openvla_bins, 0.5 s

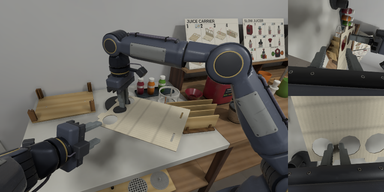R -77 26 604, 3 85 53, -42 49 -76, 14. L -146 112 482, 39 -11 91, 14 -97 -18, 46. Base. Camera 569, 5 -83 -56

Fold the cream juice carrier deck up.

128 128 128 128 128 128 0 139 118 149 183 140 107 106 128 128 128
